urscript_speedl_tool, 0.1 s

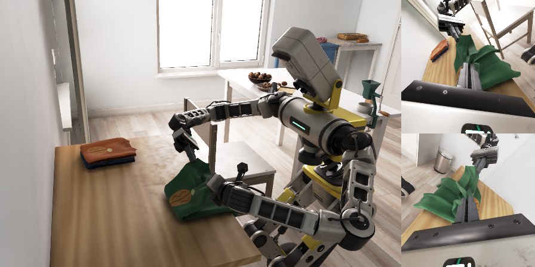R -7 592 1090, 33 35 -88, -51 -72 -48, 4. L 56 591 930, -32 35 88, 70 71 -2, 4. Base. Camera 710, 1 41 91, 100 -3 0

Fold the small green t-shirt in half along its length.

speedl(in_tool([0.013, -0.018, 0.006, 0.06, -0.03, -0.13]), a=5) # right
rq_move(252) # right
speedl(in_tool([0.012, 0.019, 0.001, -0.05, -0.02, 0.12]), a=5) # left
rq_move(254) # left
set_base([0.000, 0.000, 0.00])
